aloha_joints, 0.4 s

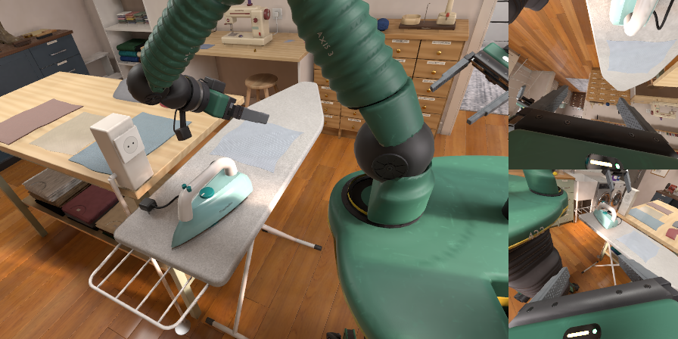R joints 15 31 13 108 44 74 16, 412 -33 1117, -27 77 -58, 76 54 36, 110. L joints 75 24 -4 109 50 84 38, 319 469 1161, 66 -49 -57, 62 79 4, 110. Torso joints 727. Base. Camera -333 319 1505, 76 18 -62, 14 -98 -11
[1.312, 0.427, -0.074, 1.898, 0.875, 1.460, 0.659, 1.00, 0.270, 0.537, 0.234, 1.882, 0.775, 1.288, 0.278, 1.00, 0.727, 0.000, 0.000, 0.000]

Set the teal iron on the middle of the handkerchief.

[1.283, 0.378, -0.092, 1.922, 0.839, 1.383, 0.694, 1.00, 0.271, 0.540, 0.234, 1.879, 0.775, 1.290, 0.277, 1.00, 0.727, 0.000, 0.001, 0.000]
